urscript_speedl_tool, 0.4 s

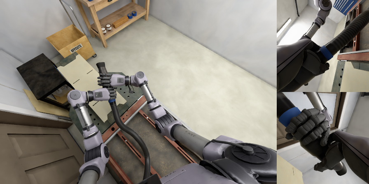R -224 600 327, -89 37 27, -45 -75 -48, 76, tips 14 2 125, 25 92 125, 5 94 125, -15 97 122, -38 95 107. L -179 655 249, 35 84 41, -93 35 7, 17, tips 21 -29 121, 22 -62 123, 5 -59 123, -12 -65 121, -36 -87 110. Base. Camera 1713, 0 92 39, 100 0 0

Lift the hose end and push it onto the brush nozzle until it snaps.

speedl(in_tool([-0.010, 0.002, -0.030, -0.02, -0.01, 0.01]), a=5) # right
rq_move(51) # right
set_thumb([0.002, -0.005, 0.000]) # right
set_index([0.001, 0.004, -0.001]) # right
set_middle([0.000, 0.000, 0.000]) # right
set_ring([0.000, -0.008, 0.000]) # right
set_little([0.004, -0.011, 0.005]) # right
speedl(in_tool([0.001, -0.001, -0.001, 0.00, 0.00, 0.00]), a=5) # left
rq_move(250) # left
set_thumb([0.000, 0.000, 0.000]) # left
set_index([0.000, 0.000, 0.000]) # left
set_middle([0.000, 0.000, 0.000]) # left
set_ring([-0.002, 0.004, -0.001]) # left
set_little([0.000, 0.000, 0.000]) # left
set_base([0.000, 0.000, 0.000])
